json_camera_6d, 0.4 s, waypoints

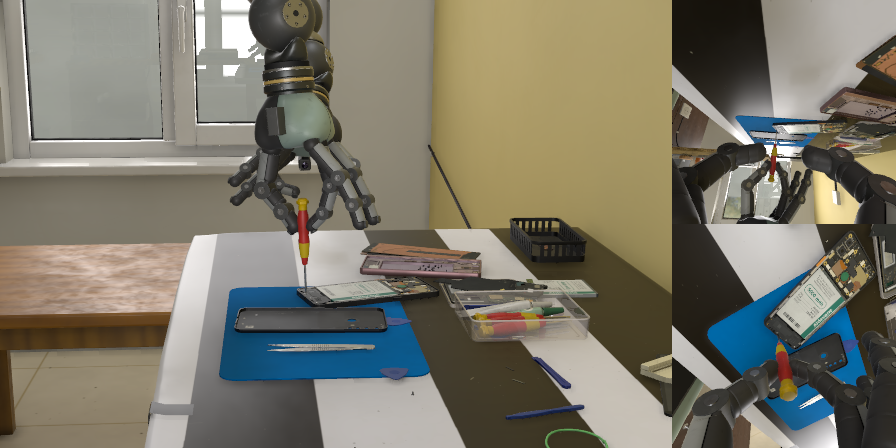R -39 -5 1156, 10 99 9, 93 -6 -35, 5, tips 0 -12 144, 23 78 145, 0 11 146, -23 78 145. L -34 -38 1350, 3 85 -53, 100 -1 5, 29, tips 0 24 129, 23 -102 129, 0 -23 131, -23 -103 129. Base. Camera 1051, 0 -97 -22
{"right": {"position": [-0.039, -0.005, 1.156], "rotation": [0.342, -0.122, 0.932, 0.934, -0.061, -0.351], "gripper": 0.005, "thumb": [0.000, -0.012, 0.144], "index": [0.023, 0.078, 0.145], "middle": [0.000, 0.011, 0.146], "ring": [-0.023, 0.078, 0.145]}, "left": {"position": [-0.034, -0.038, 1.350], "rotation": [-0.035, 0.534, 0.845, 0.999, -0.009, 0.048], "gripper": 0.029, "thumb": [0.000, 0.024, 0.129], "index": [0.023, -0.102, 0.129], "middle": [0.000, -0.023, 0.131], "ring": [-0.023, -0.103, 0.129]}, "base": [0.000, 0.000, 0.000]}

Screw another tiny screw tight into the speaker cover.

{"right": {"position": [-0.039, -0.010, 1.154], "rotation": [0.416, -0.113, 0.902, 0.905, -0.042, -0.423], "gripper": 0.000, "thumb": [0.000, 0.006, 0.136], "index": [0.023, 0.078, 0.145], "middle": [0.000, -0.020, 0.127], "ring": [-0.023, 0.078, 0.145]}, "left": {"position": [-0.034, -0.038, 1.350], "rotation": [-0.036, 0.533, 0.845, 0.999, -0.009, 0.048], "gripper": 0.029, "thumb": [0.000, 0.024, 0.129], "index": [0.023, -0.102, 0.130], "middle": [0.000, -0.023, 0.131], "ring": [-0.023, -0.103, 0.129]}, "base": [0.000, 0.000, 0.000]}
